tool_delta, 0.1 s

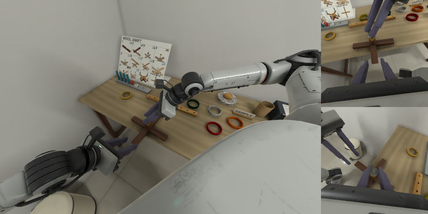R -65 401 304, -64 76 4, 8 1 100, 30. L -132 440 200, 36 75 56, 84 0 -54, 46. Base. Head -32 47. Camera 489, 0 73 68, 100 0 0

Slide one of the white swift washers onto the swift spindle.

R492500509500500500496 L500500500500500500500 E501500
